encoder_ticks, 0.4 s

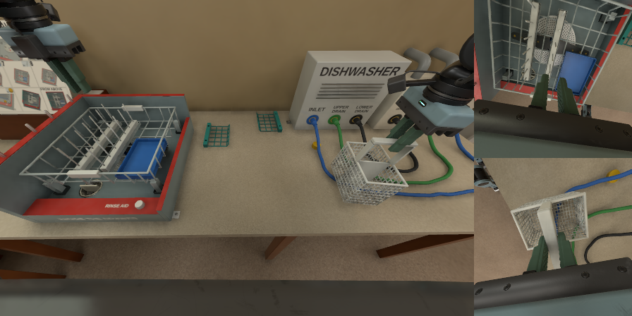R joints 138 66 -97 104 -80 98 -46, 480 -383 228, 1 1 -100, 99 -10 1, 17. L joints 138 44 -91 61 96 -108 19, 597 404 310, -1 0 -100, 3 -100 0, 16. Torso joints 383. Base. Camera 200 0 501, 65 0 -76, 0 -100 0
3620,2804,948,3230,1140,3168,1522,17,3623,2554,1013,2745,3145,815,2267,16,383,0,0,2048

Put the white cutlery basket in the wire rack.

3699,2709,976,3203,1221,3236,1849,9,3623,2554,1013,2746,3145,815,2267,16,383,0,0,2048
